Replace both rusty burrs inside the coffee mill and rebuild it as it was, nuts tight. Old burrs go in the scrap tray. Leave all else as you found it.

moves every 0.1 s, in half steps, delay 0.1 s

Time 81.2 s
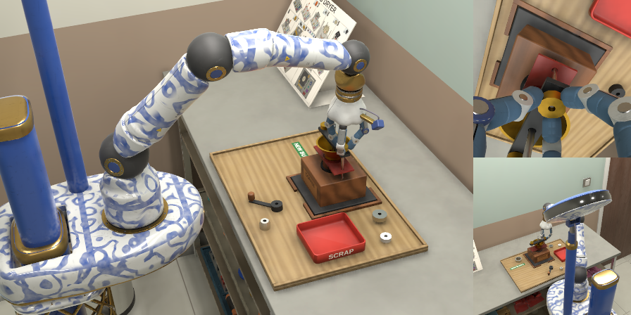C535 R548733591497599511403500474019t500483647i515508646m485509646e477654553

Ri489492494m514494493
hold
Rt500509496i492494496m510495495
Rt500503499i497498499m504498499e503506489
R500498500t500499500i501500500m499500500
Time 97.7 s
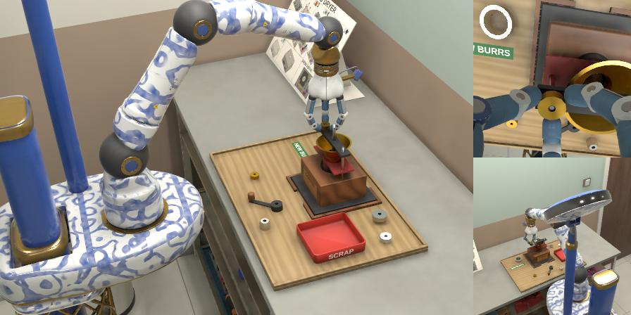C535 R541733617500600500491500400022t500481647i517510647m483509647e468648589

Rt500502499i499499499m502499499
Rt500510496i489494494m512493494
Rt500519491i479488487m521488486
Rt500524487i472485481m528484480
Ri473485481
Rt500517491i480489487m520487487
R500498500500494500500t500518491i478488486m521486486
R500498500500486500500t500520489i476487484m524484483
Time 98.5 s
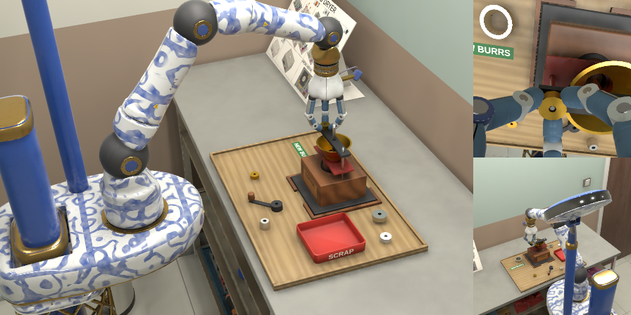C535 R541734617500600500492500400018t500483646i515508646m485509646e468648589

R500498500500482500500t500522488i474485482m526483481
R500498498500480500500t500517492i480488488m521487487
R500498498500482500500t500516492i482488489m520489488
R500498500500484500500
R500498500500486500500t500517491i482487488m522490487
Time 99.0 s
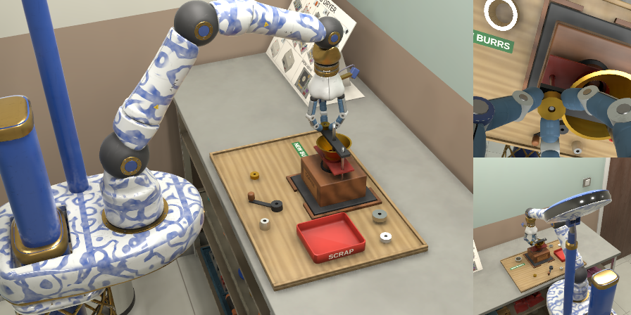C535 R541734617500600500509500400018t500483646i514510646m484507646e468648588

R498498500500488500500t500519490i480485486m525489485
R498498499500490500500t500521488i478483483m528488482
R500498498500490500500t500522488i477481482m529488481
R500498498500492500500
R500498498500494500500m530489481
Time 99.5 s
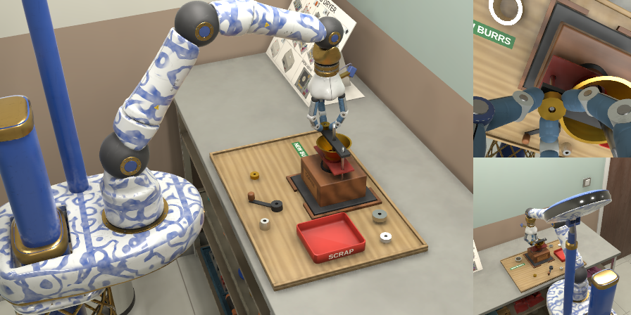C535 R541734617500600500518500402018t500483646i513511646m484506646e468648587

R498498499500494500500
Ri479480483
hold
hold
Ri479478483m531491481
R500498498500498500500
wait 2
R498498500500496500500t499522488i480477483m531492481
hold
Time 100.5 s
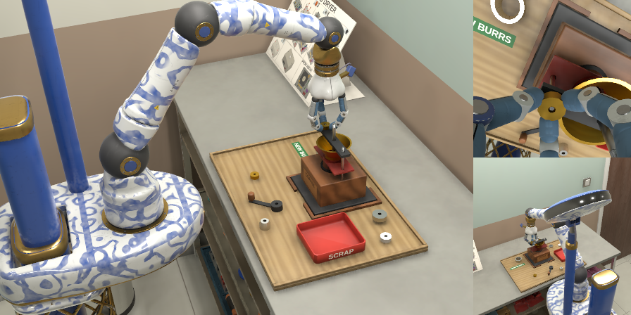C535 R541734617500600500521500402018t500483646i513510646m484506646e469648587

hold
R500498498500496500500
Rt499522488i480476482m532492481
R500498498500496500500
hold
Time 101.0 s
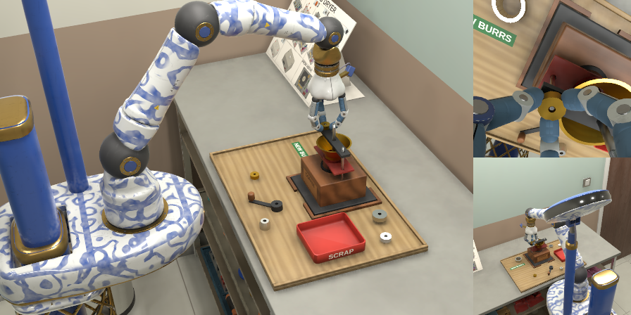C535 R541734617500600500523500403018t500483646i514510646m484506646e469648587

hold
R500498500500494500500
R500498500500488500500
hold
Rt499522487i480476482m532493480
